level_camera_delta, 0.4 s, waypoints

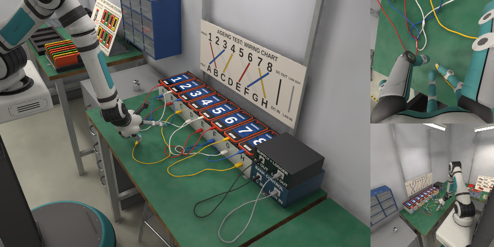R -203 797 1114, 18 77 61, -22 64 -74, 28, tips 0 -22 146, 113 -37 129, 13 18 146, -13 18 146, -113 -36 129. Base. Camera 861, -1 57 82, 100 1 0

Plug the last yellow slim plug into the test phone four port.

R490518481498490500500t500500500i500500500m500500500r500500500l500500500
